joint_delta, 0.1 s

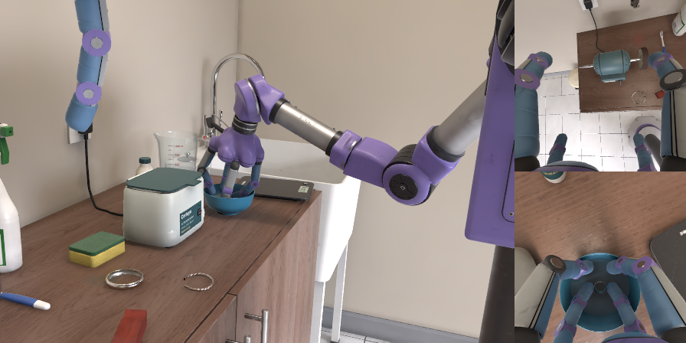R joints 29 22 83 158 115 -70, 697 -451 47, 31 -9 -95, -84 -49 -23, 39, tips 0 -29 179, 28 0 178, 1 29 178, -30 0 179. L joints 21 120 133 -105 83 -28, 471 416 425, 49 18 -85, 64 -74 21, 195, tips 0 110 179, 110 0 179, 0 -110 179, -110 0 179. Camera 95 673 442, 40 -88 -26, -90 -43 5

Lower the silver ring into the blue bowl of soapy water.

R502501502497506497504t500499500i502500501m499502501r498501501
